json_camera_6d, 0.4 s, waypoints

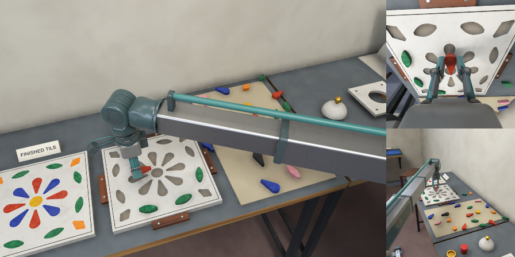R -163 115 926, 4 71 70, -30 -66 69, 26. Base. Camera 780, -4 -71 -70
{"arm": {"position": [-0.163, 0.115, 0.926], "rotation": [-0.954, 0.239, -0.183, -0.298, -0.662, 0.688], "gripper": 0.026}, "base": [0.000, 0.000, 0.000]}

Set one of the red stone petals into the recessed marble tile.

{"arm": {"position": [-0.174, 0.121, 0.925], "rotation": [-0.955, 0.234, -0.185, -0.296, -0.663, 0.688], "gripper": 0.017}, "base": [0.000, 0.000, 0.000]}
